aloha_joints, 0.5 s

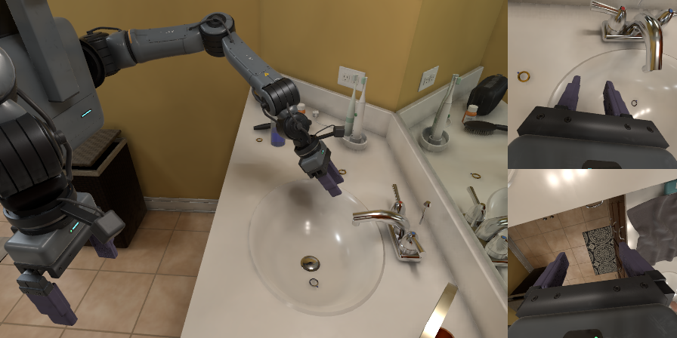R joints -8 130 19 130 -67 33 -35, 356 -353 1141, 1 0 -100, 3 -100 0, 94. L joints 99 22 -120 76 -40 -14 -43, 722 135 969, 61 -8 -79, -13 -99 0, 44. Torso joints 428. Base. Camera 646 -572 1515, -17 80 -58, 98 19 -3
[1.724, 0.381, -2.092, 1.319, -0.703, -0.241, -0.749, 0.47, -0.142, 2.265, 0.326, 2.269, -1.162, 0.584, -0.611, 1.00, 0.428, 0.000, 0.000, 0.000]

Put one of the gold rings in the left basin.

[1.728, 0.536, -2.107, 1.259, -0.678, -0.223, -0.809, 0.47, -0.142, 2.266, 0.326, 2.268, -1.162, 0.585, -0.612, 1.00, 0.428, 0.000, 0.000, 0.000]
